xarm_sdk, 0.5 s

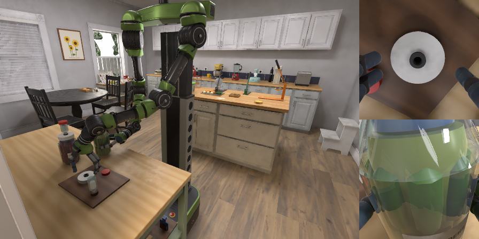R 450 -184 929, 86 -48 -17, -49 -87 0, 81, tips 0 -46 145, 12 52 147, -12 53 146. L 636 -43 915, 11 7 -99, 49 -87 -1, 87, tips 0 53 146, 12 -52 146, -12 -52 147. Base. Camera 998 704 1438, -80 -49 -35, -52 85 1
right.set_servo_cartesian([450.0, -183.8, 929.5, -178.6, -80.3, -30.6])
right.set_gripper_position(549)
right.move_thumb(0.0, -46.4, 145.0)
right.move_index(11.5, 51.6, 146.5)
right.move_middle(-11.5, 52.8, 146.4)
left.set_servo_cartesian([635.7, -43.1, 914.6, -179.7, -7.3, 29.5])
left.set_gripper_position(590)
left.move_thumb(0.0, 52.7, 145.6)
left.move_index(11.5, -52.0, 146.4)
left.move_middle(-11.5, -51.8, 146.6)
base.move(0.0, 0.0, 0.0)

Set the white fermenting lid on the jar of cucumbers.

right.set_servo_cartesian([449.1, -183.9, 929.5, -178.5, -80.4, -30.7])
right.set_gripper_position(450)
right.move_thumb(0.0, -12.6, 139.1)
right.move_index(11.5, 23.7, 144.5)
right.move_middle(-11.5, 22.9, 144.3)
left.set_servo_cartesian([643.7, -39.0, 886.2, -180.0, -0.3, 29.5])
left.set_gripper_position(588)
left.move_thumb(0.0, 53.1, 145.7)
left.move_index(11.5, -52.3, 146.5)
left.move_middle(-11.5, -52.1, 146.7)
base.move(0.1, -0.1, 0.0)
